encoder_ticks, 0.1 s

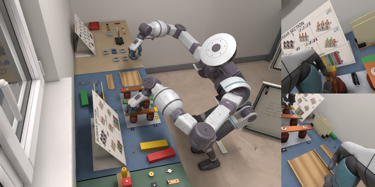R joints 149 83 -88 114 96 -73 9, 658 -416 159, 0 0 -100, 91 41 0, 7, tips 24 39 133, 26 77 135, 9 54 93. L joints 134 43 -83 114 58 -98 86, 777 137 92, 6 3 -100, -94 -35 -6, 7, tips 23 -39 133, 26 -78 136, 9 -54 93. Torso joints 246. Base. Camera 988 1241 1262, -17 -73 -66, -98 21 2
3739,2990,1046,3345,3145,1221,2149,7,24,39,133,26,77,135,9,54,93,3576,2541,1099,3345,2705,937,3026,7,23,-39,133,26,-78,136,9,-54,93,246,0,0,2048

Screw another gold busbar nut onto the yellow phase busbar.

3739,2990,1046,3345,3145,1220,2150,7,24,39,133,26,77,135,9,54,93,3575,2536,1100,3340,2706,937,3026,7,24,-39,133,26,-77,135,9,-54,93,246,0,0,2048
